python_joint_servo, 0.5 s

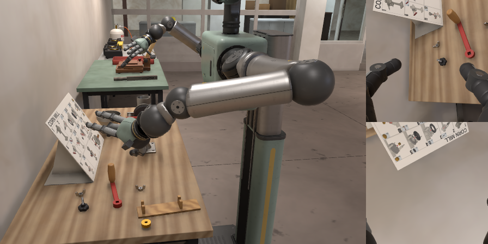R joints 134 111 -101 124 -66 23 28, 461 -406 416, 68 52 -51, -24 82 52, 126, tips 0 -86 138, 23 83 141, 0 84 141, -23 84 141. L joints 51 103 -61 122 -26 33 105, 465 321 299, 42 -73 -54, -73 8 -68, 73, tips 0 51 145, 23 -102 129, 0 -40 146, -23 -102 129. Torso joints 713. Base. Camera 406 1207 696, -13 -92 -36, -99 14 1
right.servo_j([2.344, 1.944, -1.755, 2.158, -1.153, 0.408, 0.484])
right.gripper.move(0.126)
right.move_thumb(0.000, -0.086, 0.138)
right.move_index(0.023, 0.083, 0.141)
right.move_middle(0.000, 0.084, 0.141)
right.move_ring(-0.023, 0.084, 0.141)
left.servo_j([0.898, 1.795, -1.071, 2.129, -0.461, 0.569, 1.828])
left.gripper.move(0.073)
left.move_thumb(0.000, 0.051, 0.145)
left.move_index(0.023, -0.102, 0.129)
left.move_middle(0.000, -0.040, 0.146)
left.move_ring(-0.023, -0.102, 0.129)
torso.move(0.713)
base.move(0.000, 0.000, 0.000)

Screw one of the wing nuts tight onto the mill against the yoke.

right.move_thumb(0.000, -0.086, 0.139)
right.move_index(0.023, 0.084, 0.141)
right.move_ring(-0.023, 0.084, 0.140)
left.servo_j([0.888, 1.505, -1.020, 2.010, -0.658, 0.442, 1.876])
left.gripper.move(0.044)
left.move_thumb(0.000, 0.034, 0.145)
left.move_middle(0.000, -0.026, 0.146)
left.move_ring(-0.023, -0.103, 0.129)
